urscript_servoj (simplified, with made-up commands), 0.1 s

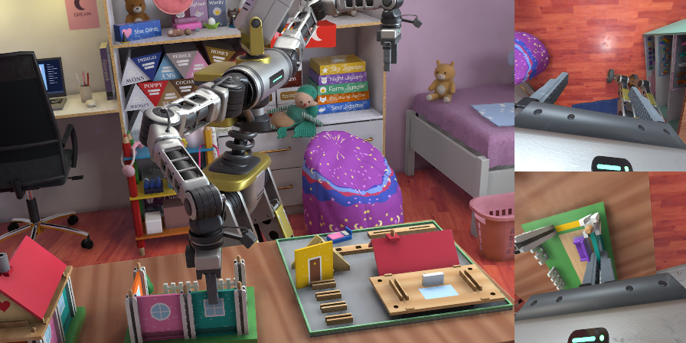R joints 76 99 -96 61 -78 74 -64, 222 -714 915, 0 0 -100, 41 -91 0, 5. L joints -5 118 15 100 119 -93 16, 363 420 1151, 0 0 -100, 0 -100 0, 110. Torso joints 439. Base. Camera 751 -1679 1608, -37 86 -36, 93 37 -6
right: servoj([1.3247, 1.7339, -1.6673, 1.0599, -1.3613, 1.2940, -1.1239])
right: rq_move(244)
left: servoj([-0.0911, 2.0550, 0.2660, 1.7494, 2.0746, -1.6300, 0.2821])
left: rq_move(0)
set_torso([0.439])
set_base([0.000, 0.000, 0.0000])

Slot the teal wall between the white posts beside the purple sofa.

right: servoj([1.3233, 1.7327, -1.6701, 1.0588, -1.3587, 1.2907, -1.1247])
right: rq_move(209)
